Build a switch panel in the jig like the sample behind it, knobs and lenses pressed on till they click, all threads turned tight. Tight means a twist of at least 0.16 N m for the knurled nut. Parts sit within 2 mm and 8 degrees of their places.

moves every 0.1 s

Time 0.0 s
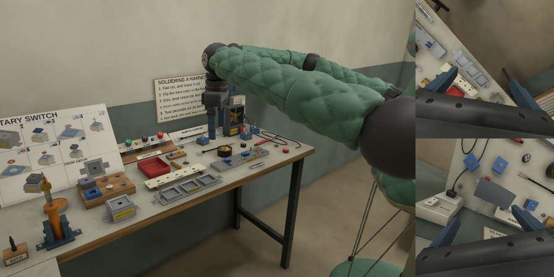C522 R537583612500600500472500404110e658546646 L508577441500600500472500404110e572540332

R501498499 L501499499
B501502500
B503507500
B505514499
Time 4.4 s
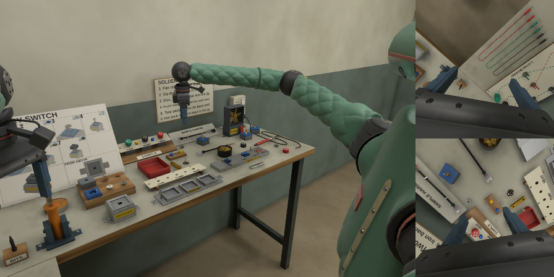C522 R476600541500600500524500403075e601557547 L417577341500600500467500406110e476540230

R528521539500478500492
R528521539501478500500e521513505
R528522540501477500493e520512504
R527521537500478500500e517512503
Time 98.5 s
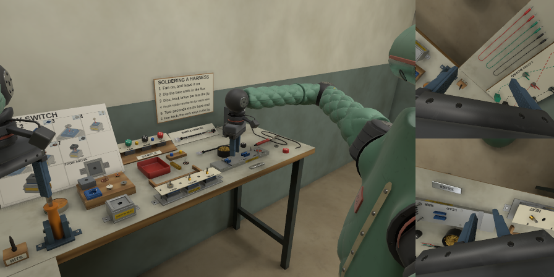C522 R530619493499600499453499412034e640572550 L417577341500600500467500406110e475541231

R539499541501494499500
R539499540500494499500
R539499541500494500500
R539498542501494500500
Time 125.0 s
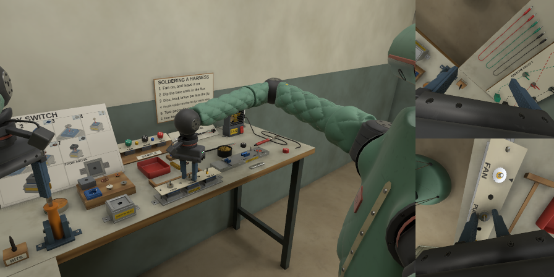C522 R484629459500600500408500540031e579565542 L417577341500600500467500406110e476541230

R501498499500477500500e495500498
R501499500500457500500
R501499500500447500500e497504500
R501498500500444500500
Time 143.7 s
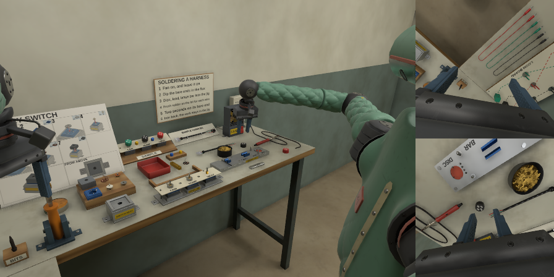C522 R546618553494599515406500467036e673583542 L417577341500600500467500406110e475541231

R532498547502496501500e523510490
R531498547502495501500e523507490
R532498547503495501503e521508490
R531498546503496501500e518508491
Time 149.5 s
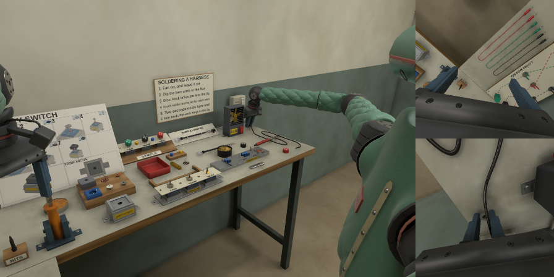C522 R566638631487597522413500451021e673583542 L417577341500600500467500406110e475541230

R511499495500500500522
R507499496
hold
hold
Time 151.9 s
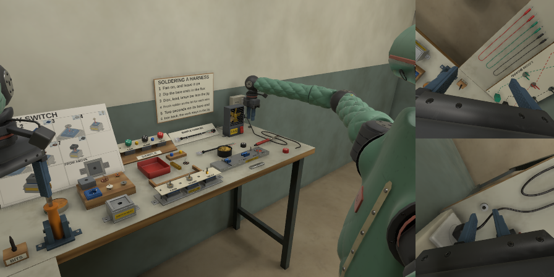C522 R568627631500600500540500408034e662580546 L417577342500600500467500406110e475541230

hold
R500507499
R500517500
R500523500
R500522499
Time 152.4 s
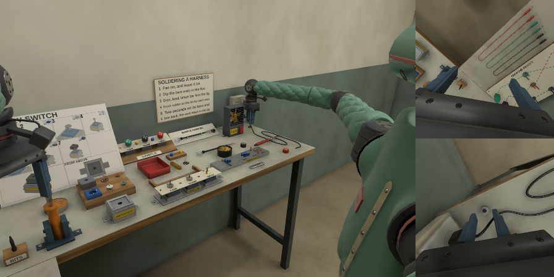C522 R568634631500600500540500408034e662580546 L417577342500600500467500406110e475541230

R500516499
R501509498
R501503498
hold
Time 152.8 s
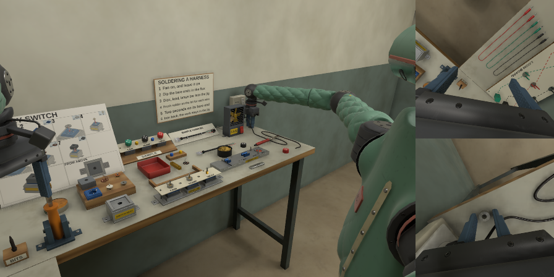C522 R568639631500600500540500408034e662581546 L417577342500600500467500406110e475541230

hold
R500497499500500500467
hold
R501498499
R501498499
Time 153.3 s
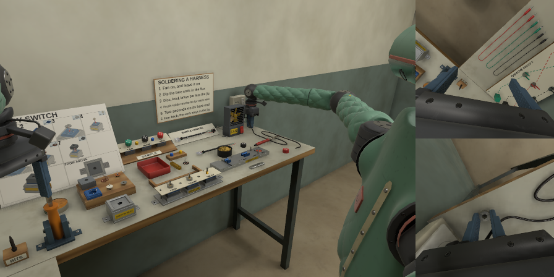C522 R568639631500600500540500408022e662581546 L417577342500600500467500406110e475541230

hold
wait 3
R501490499
R501482499
R500478499
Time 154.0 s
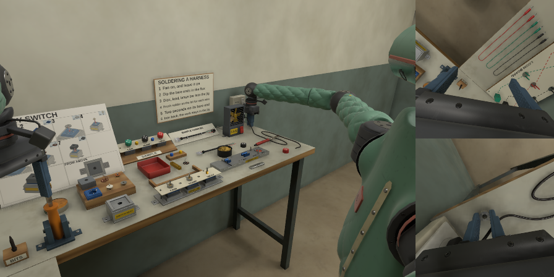C522 R568636631500600500540500408021e662581546 L417577342500600500467500406110e475541230

R500477498
R500477498
R501478499500499500500
R501477499500496500500
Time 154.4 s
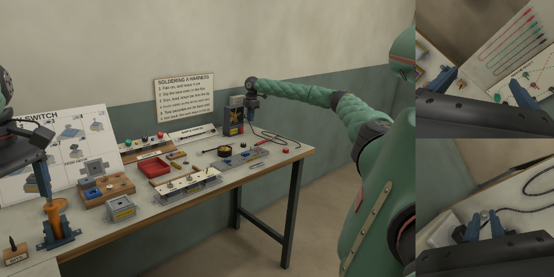C522 R568627631500600500540500409021e662580546 L417577341500600500467500406110e475541230

R501477498500493500500
R500479490500490500500
R500482480500487500500
R501485471500485500500
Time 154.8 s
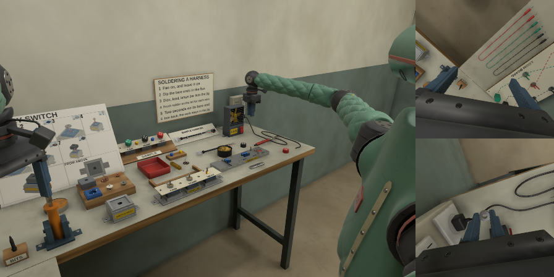C522 R568619627500600500553500415021e664580545 L417577342500600500467500406110e475541230

R501489467500484500500
R500491463500482500500
R500492461500481500500
R499493460499481500500
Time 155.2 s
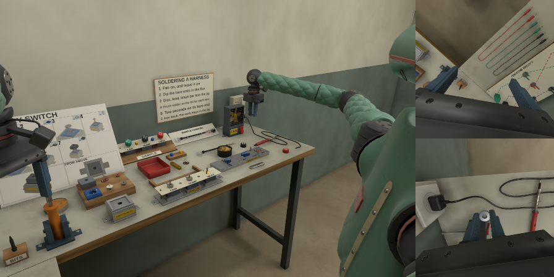C522 R567616612500600501573500432021e672581543 L417577341500600500467500406110e475541230

R499494459499480500500e511504495
R498495460499481500500e508504496
R496495460499481500500e506503496
R493494460500481500500e502502498
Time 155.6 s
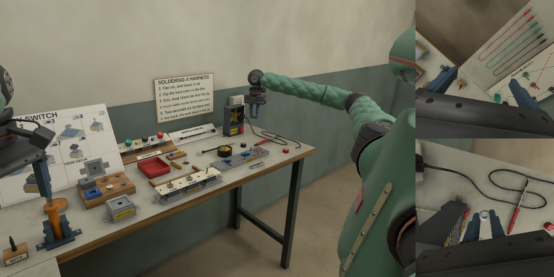C522 R566614595500600500590500456021e678582540 L417577342500600500467500406110e475541231

R493495461500481500500
R491495462499481500500
R489496461499481500500
R487496462499482500500
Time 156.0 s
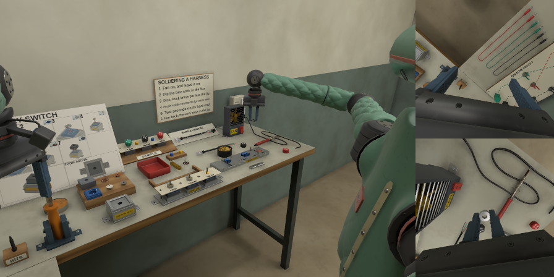C522 R562613579501600500598499482021e679583539 L417577341500600500467500406110e475541230

R485495462500481501500
R484496464500481501500
R483496463499481500500
R482496464499481500500
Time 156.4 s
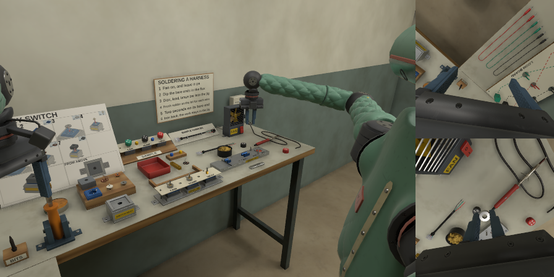C522 R555612564500600500599500510021e677582540 L417577341500600500467500406110e475541231

R481496465500481500500
R481497465500481500500
R481497465500481500500
R481497464500480500500
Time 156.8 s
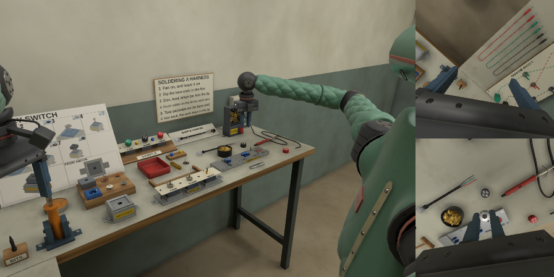C522 R546611549500600500592500538021e670580543 L417577342500600500467500406110e475541231

R481496465500481500500
R480496464499481501500
R481497465499481501500
R481497465500481500500
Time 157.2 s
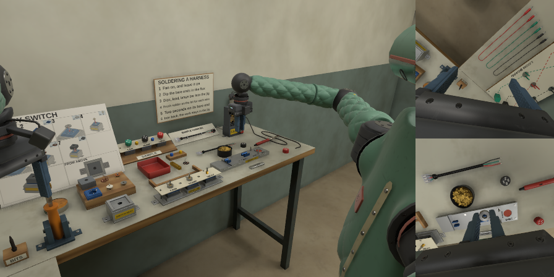C522 R538611535500600500578500562021e662579546 L417577342500600500467500406110e475541231

R481497464500481500500
R481496465500481500500
R481496465500481500500e468492506 Le497501504
R481496465500481500500
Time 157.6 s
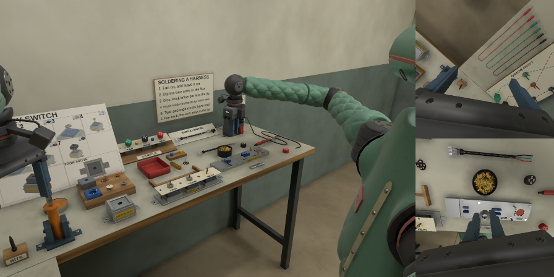C522 R529610521500600500558500582021e651577549 L417577342500600500467500406110e475541231

R480496463500480500500
R481497463500480500500
R481497465499481501500
R481497465499481501500
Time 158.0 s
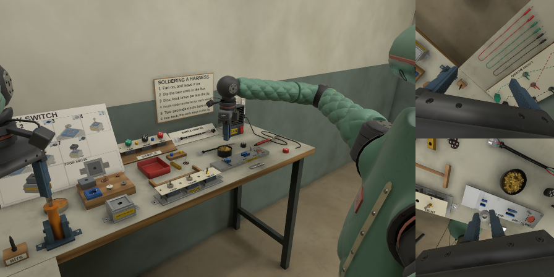C522 R520609506500600500532500595021e637574550 L417577342500600500467500406110e475541231

R481497465500481500500e462491502
R482497465500481500500
R481496465500482500500
R481497464500481500500
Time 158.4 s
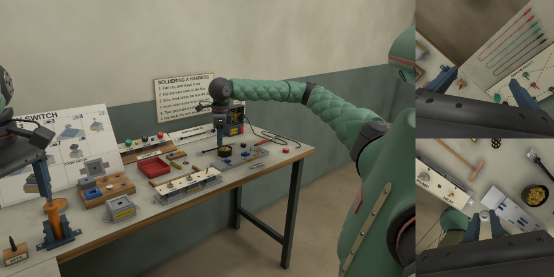C522 R512609491500600500504500600021e622571551 L417577341500600500467500406110e475541231

R481497466500481500500
R481497466500481501500
R481499465499481501500e458494494
R485505471499483500500
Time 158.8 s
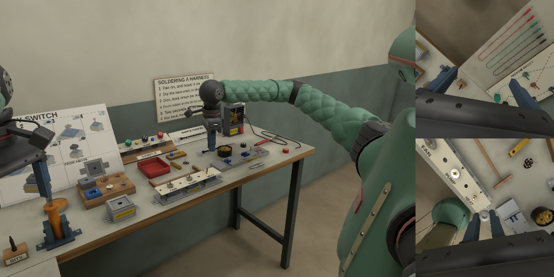C522 R503609477500600500475500597021e606568549 L417577341500600500467500406110e475541231

R489510478500485500500
R494513488500491500500
R499510496
R501506499
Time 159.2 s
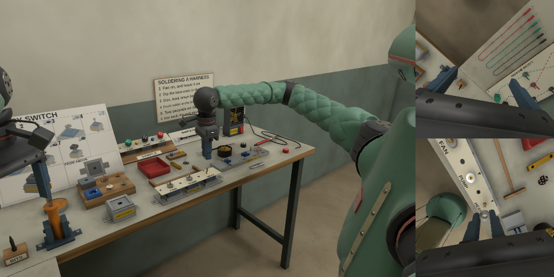C522 R500613471501600500462500592021e599569548 L417577341500600500467500406110e475541230

hold
R501499500
R501498500
hold
hold
R501499500
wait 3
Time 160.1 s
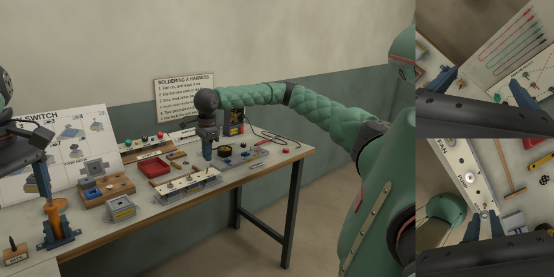C522 R500614471500600500462500593021e599570548 L417577341500600500467500406110e476541230

R501507500
R501516500
R501521500
R501521499e497506500
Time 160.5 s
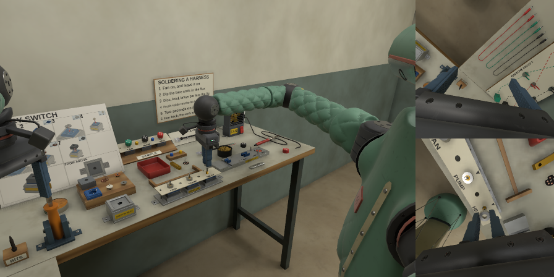C522 R500622471501600500462501593021e599572549 L417577341500600500467500406110e476541230

R501517499
R501511499
R501508500
R501506500
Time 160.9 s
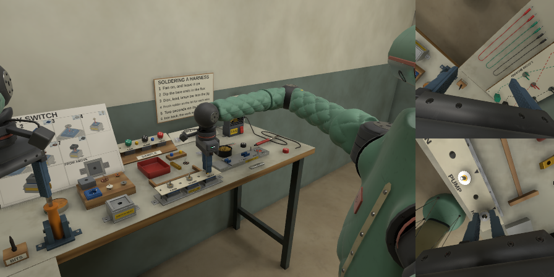C522 R500627471500600500462501593021e599574549 L417577341500600500467500406110e476541230

R501504500
R501504499
hold
R501500499
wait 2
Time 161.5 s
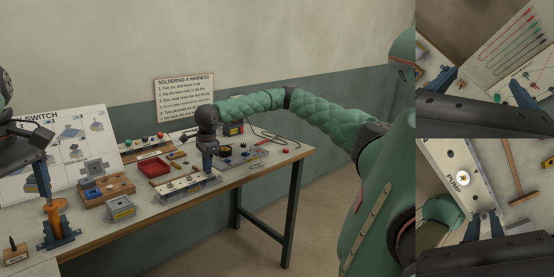C522 R500628471500600500462500593020e599574549 L417577341500600500467500406110e476541231

R501500499500523500500
R501500499500546500500e495501499
R501500499500556500500
R501500500500556500500e496499499
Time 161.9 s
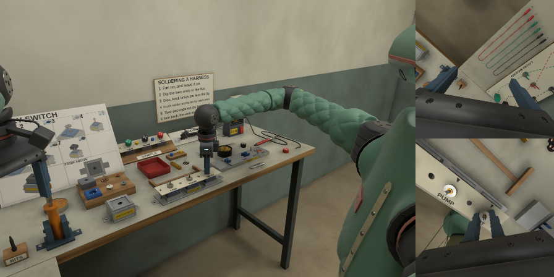C522 R500628471500600500504500600020e599574549 L417577341500600500467500406110e475541230

R501500500500556500500
R501500500500556500500
R501500500500555500500e494500498
R501500500500558500500
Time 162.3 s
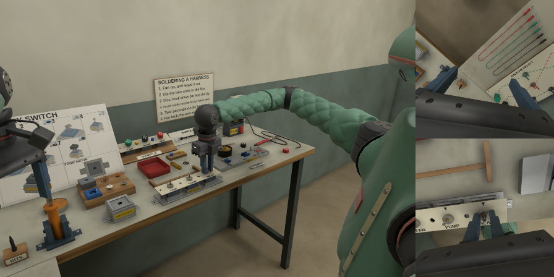C522 R500628471500600499582500557020e600574549 L417577341500600500467500406110e475541230

R501500500500558500500e496498499
R501500500500556500500
R501500500500556499500
R501500500500557499500e494501499
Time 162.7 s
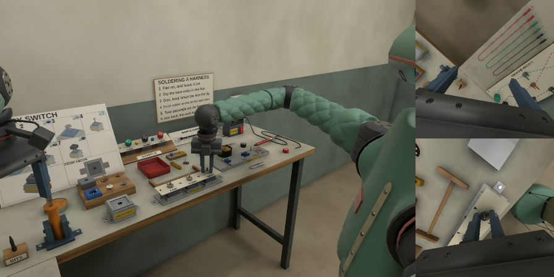C522 R500629471500600499597500478020e600573549 L417577341500600500467500406110e475541230

R501500500500557500500
R502500500500556500500e496499499
R502500500500557499500
R501500500500557499500e493499498
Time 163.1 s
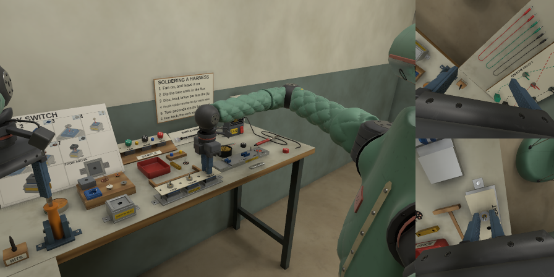C522 R500629471500600500548500412020e600573549 L417577341500600500467500406110e475541230

R501500499500556500500
R502500499500556500500
R502500499499556500500e495498498
R501500500499557500500
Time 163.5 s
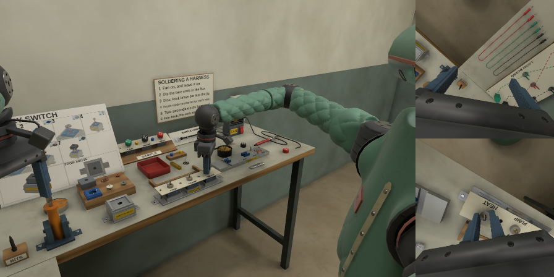C522 R500629471499600500469500405020e600572549 L417577341500600500467500406110e475541230

R501500499500557500500
R501500499500556500500e496501500
R501500499499556500500
R501500499499556500500e496498499
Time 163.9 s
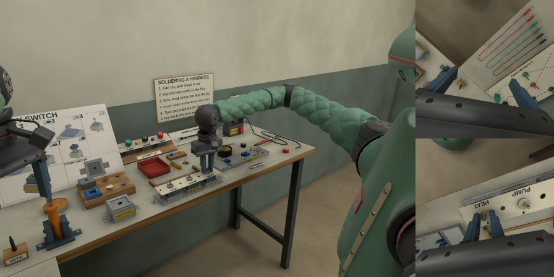C522 R500629471500600500409500459020e600572549 L417577341500600500467500406110e475541231

R501500499500557500500
R501500499500555500500
R501500499499543500500
R501500499500530500511
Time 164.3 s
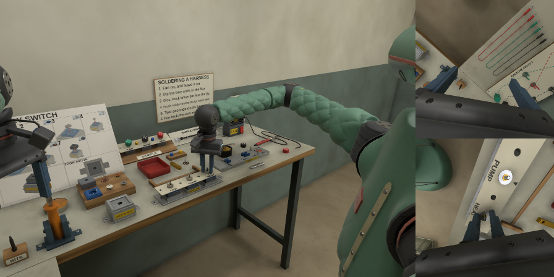C522 R500629471500600500406500533020e600571549 L417577341500600500467500406110e475541231

R501500499500515500500
hold
hold
R500499500500496500500
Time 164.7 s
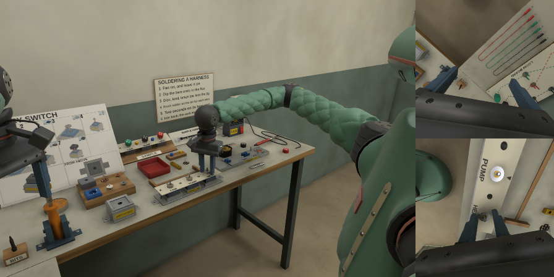C522 R500629471500600500411500546031e599572549 L417577341500600500467500406110e476541230

R501498500500477500500e494498498
R501498499500456501500
R501498499500446501500
R501499500500446500500e495501499
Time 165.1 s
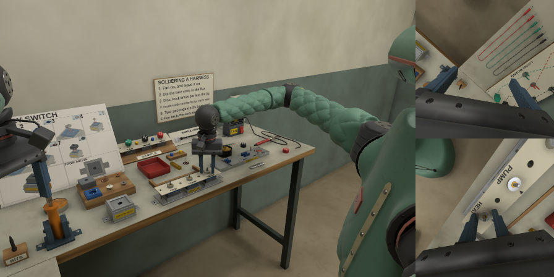C522 R500629471500600500400500494031e600572549 L417577341500600500467500406110e476541230

R501499500500445500500
R500498499500444500500
R501498499500444500500e493502498
R501498500500444500500
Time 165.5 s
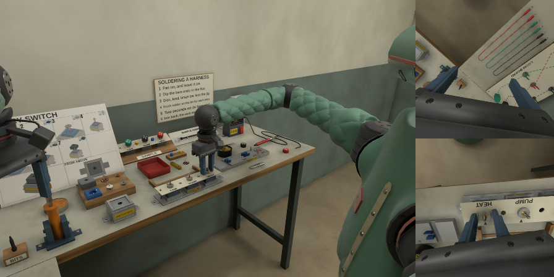C522 R500629471500600500436500424031e599572549 L417577341500600500467500406110e476541230

R501498500500444500500
R501499499500444500500e496502500
R501499499500444500500
R501499499500445500500
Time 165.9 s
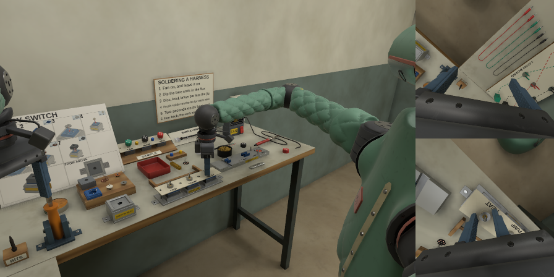C522 R500629471500600500512500401031e600572549 L417577341500600500467500406110e476541230

R501499500500444500500e495501499
R501499500500445501500
R501498500500445501500
R501498499500445500500e494503499
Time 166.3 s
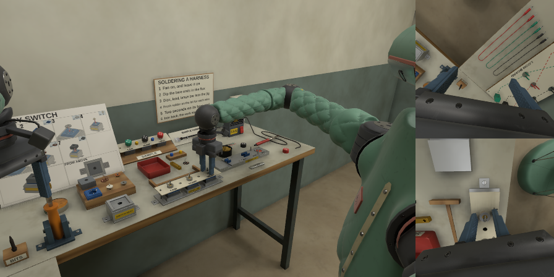C522 R500629471500600499581500441031e600573549 L417577341500600500467500406110e476541230

R500498499500444500500
R500498499500444500500e494500499
R501499500500445500500
R501498500500444501500
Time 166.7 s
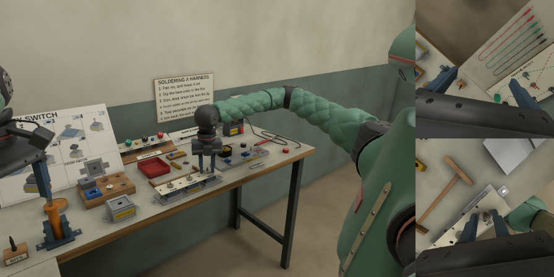C522 R500629471501600500598500520031e599573549 L417577341500600500467500406110e476541230

R501499500500445501500e496501499
R501499499500444501500
R501498499500445500500
R501498499500444500500e496502500
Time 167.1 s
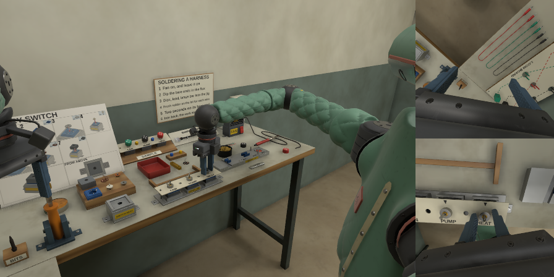C522 R500629471500600500553500585031e600574549 L417577341500600500467500406110e476541230

R501499500500444500500
R501499500500448500500
R501499499500460500500e495500499
R500498499500474501469
